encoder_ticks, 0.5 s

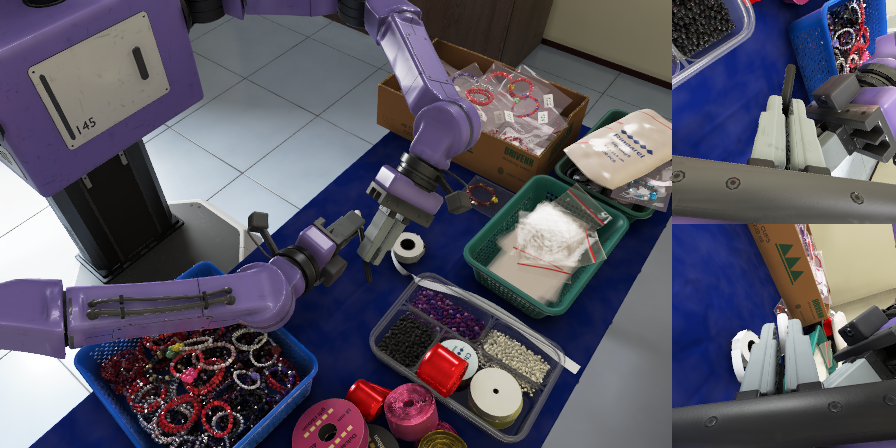R joints 85 25 73 83 12 -38 10, 519 114 676, -5 97 -24, 24 24 94, 10. L joints 89 41 84 78 115 73 -32, 577 85 683, -6 -73 -68, -55 -54 64, 7. Torso joints 455. Camera 852 -305 1316, -42 48 -77, 77 64 -2
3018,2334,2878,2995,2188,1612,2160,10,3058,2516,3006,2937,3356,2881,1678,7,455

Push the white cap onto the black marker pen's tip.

3019,2340,2877,2995,2187,1619,2159,0,3061,2502,3002,2919,3355,2899,1673,0,455
